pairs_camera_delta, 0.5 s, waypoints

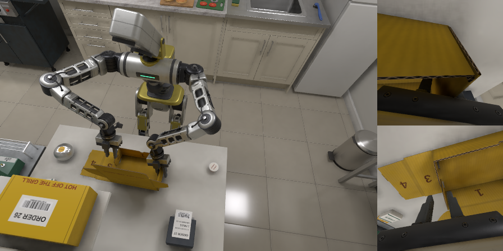R -388 149 1086, -10 80 59, 98 17 -7, 30. L -139 258 1134, 12 86 49, 96 2 -28, 28. Base. Camera 1118, 4 -56 -83

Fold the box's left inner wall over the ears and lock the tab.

R: position x=+0 y=+1 z=+0 rotation rx=+0.1 ry=-0.1 rz=+0.0 | L: position x=+1 y=+1 z=+2 rotation rx=-1.3 ry=+0.3 rz=-0.3 grip=-6 | base forward=+0 left=+0 turn_left=+0.0
